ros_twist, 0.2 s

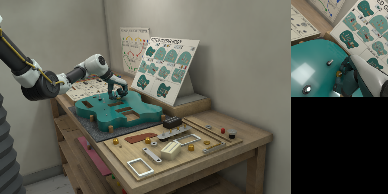R 572 -379 892, 1 0 -100, 76 -65 1, 13, tips 18 28 107, 18 67 108, 7 44 72, -10 42 64, -22 41 58. Base. Camera -585 -780 1272, 93 22 -30, 20 -98 -7

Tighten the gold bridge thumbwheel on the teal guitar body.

twist: {linear: {x: 0.000, y: 0.000, z: 0.000}, angular: {x: 0.00, y: 0.00, z: 0.00}}
gripper: {position: 0.009}
thumb: {thumb_x: -0.048, thumb_y: 0.009, thumb_z: 0.000}
index: {index_x: 0.046, index_y: -0.022, index_z: 0.000}
middle: {middle_x: 0.000, middle_y: 0.000, middle_z: 0.000}
ring: {ring_x: 0.000, ring_y: 0.000, ring_z: 0.000}
little: {little_x: 0.000, little_y: 0.000, little_z: 0.000}
cmd_vel: {linear: {x: 0.000, y: 0.000}, angular: {z: 0.00}}
